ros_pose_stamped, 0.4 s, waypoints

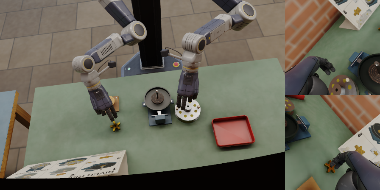R 574 -191 61, 1 0 -100, 91 42 1, 69, tips 15 5 124, 24 88 125, 6 90 125, -10 40 66, -22 40 59. L 575 123 114, 0 0 -100, -97 26 0, 62, tips 15 -9 124, 24 -85 126, 6 -86 125, -10 -40 66, -22 -40 58. Base. Camera 1065 21 1023, -50 -6 -87, 4 99 -9
right_pose: {position: {x: 0.5743, y: -0.1910, z: 0.0610}, orientation: {x: 0.541, y: 0.841, z: 0.003, w: 0.004}}
right_gripper: {position: 0.0690}
right_thumb: {thumb_x: 0.0153, thumb_y: 0.0048, thumb_z: 0.1243}
right_index: {index_x: 0.0236, index_y: 0.0878, index_z: 0.1255}
right_middle: {middle_x: 0.0062, middle_y: 0.0899, middle_z: 0.1254}
right_ring: {ring_x: -0.0098, ring_y: 0.0400, ring_z: 0.0661}
right_little: {little_x: -0.0215, little_y: 0.0395, little_z: 0.0594}
left_pose: {position: {x: 0.5749, y: 0.1226, z: 0.1135}, orientation: {x: -0.609, y: 0.793, z: -0.001, w: 0.002}}
left_gripper: {position: 0.0620}
left_thumb: {thumb_x: 0.0153, thumb_y: -0.0087, thumb_z: 0.1242}
left_index: {index_x: 0.0240, index_y: -0.0854, index_z: 0.1256}
left_middle: {middle_x: 0.0059, middle_y: -0.0860, middle_z: 0.1249}
left_ring: {ring_x: -0.0101, ring_y: -0.0402, ring_z: 0.0660}
left_little: {little_x: -0.0217, little_y: -0.0398, little_z: 0.0579}
base: {forward: 0.0000, left: 0.0000, turn_left: 0.000}

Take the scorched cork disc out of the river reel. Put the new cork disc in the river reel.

right_pose: {position: {x: 0.5158, y: -0.2040, z: 0.0545}, orientation: {x: 0.607, y: 0.795, z: 0.000, w: 0.000}}
right_gripper: {position: 0.0598}
right_thumb: {thumb_x: 0.0153, thumb_y: 0.0134, thumb_z: 0.1243}
right_index: {index_x: 0.0237, index_y: 0.0835, index_z: 0.1255}
right_middle: {middle_x: 0.0062, middle_y: 0.0856, middle_z: 0.1254}
right_ring: {ring_x: -0.0098, ring_y: 0.0400, ring_z: 0.0656}
right_little: {little_x: -0.0217, little_y: 0.0396, little_z: 0.0588}
left_pose: {position: {x: 0.5401, y: 0.0431, z: 0.1442}, orientation: {x: -0.608, y: 0.794, z: 0.000, w: 0.002}}
left_gripper: {position: 0.0654}
left_thumb: {thumb_x: 0.0155, thumb_y: -0.0071, thumb_z: 0.1241}
left_index: {index_x: 0.0240, index_y: -0.0865, index_z: 0.1255}
left_middle: {middle_x: 0.0059, middle_y: -0.0872, middle_z: 0.1249}
left_ring: {ring_x: -0.0102, ring_y: -0.0403, ring_z: 0.0653}
left_little: {little_x: -0.0209, little_y: -0.0397, little_z: 0.0591}
